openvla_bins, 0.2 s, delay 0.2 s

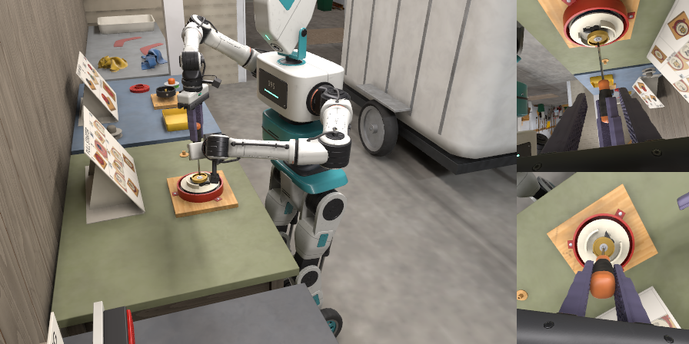R -212 -126 1524, 0 87 49, -38 46 -80, 29. L -172 -67 1408, -26 -1 96, -95 15 -26, 48. Base. Camera 1745, 0 -87 -50

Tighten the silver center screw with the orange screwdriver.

128 128 129 126 50 84 0 128 128 128 128 128 128 96 128 128 128
